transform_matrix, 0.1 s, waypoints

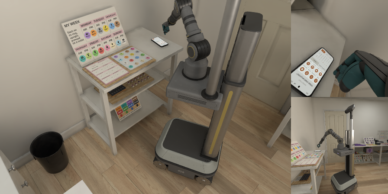R 391 -434 70, 0 0 -100, 81 -58 0, 0, tips 18 37 68, 15 39 104, 6 37 62. Base. Camera -86 1085 877, 29 -67 -68, -92 -39 -1
matrix: 0.583 0.813 -0.003 0.391 0.813 -0.583 0.001 -0.434 -0.001 -0.003 -1.000 0.070; gripper: 0.000; thumb: 0.018 0.037 0.068; index: 0.015 0.039 0.104; middle: 0.006 0.037 0.062
base: 0.000 0.000 0.000

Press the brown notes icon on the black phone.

matrix: 0.582 0.813 -0.003 0.410 0.813 -0.582 0.001 -0.427 -0.001 -0.003 -1.000 0.060; index: 0.014 0.041 0.105; middle: 0.005 0.037 0.063
